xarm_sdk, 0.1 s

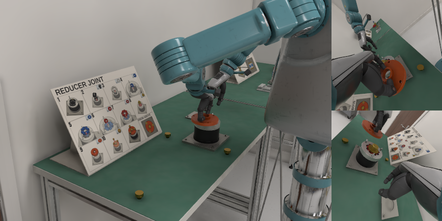R 491 -80 104, 0 0 -100, 25 97 0, 10, tips 16 29 124, 15 65 126, 7 43 74. L 363 138 129, 1 -2 -100, -38 92 -2, 21, tips 17 -22 107, 17 -71 108, 6 -45 62. Base. Camera -364 1022 589, 68 -64 -36, -68 -73 3
right.set_servo_cartesian([490.6, -79.9, 104.2, -180.0, -0.1, 165.2])
right.set_gripper_position(92)
right.move_thumb(15.5, 28.6, 124.2)
right.move_index(15.4, 64.7, 125.6)
right.move_middle(6.6, 43.3, 74.3)
left.set_servo_cartesian([362.5, 138.2, 128.9, -178.8, -0.1, -157.4])
left.set_gripper_position(186)
left.move_thumb(16.9, -21.8, 106.7)
left.move_index(16.7, -70.7, 107.9)
left.move_middle(6.3, -44.8, 62.4)
base.move(0.0, 0.0, 0.0)

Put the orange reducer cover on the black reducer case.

right.set_servo_cartesian([490.6, -80.2, 104.2, -180.0, -0.1, 165.2])
right.set_gripper_position(94)
right.move_thumb(15.6, 28.0, 124.2)
right.move_index(15.3, 65.4, 124.7)
right.move_middle(6.6, 43.4, 74.5)
left.set_servo_cartesian([384.4, 106.0, 145.9, -178.8, -0.1, -147.9])
left.set_gripper_position(50)
left.move_thumb(16.5, -29.8, 104.7)
left.move_index(17.9, -62.4, 105.1)
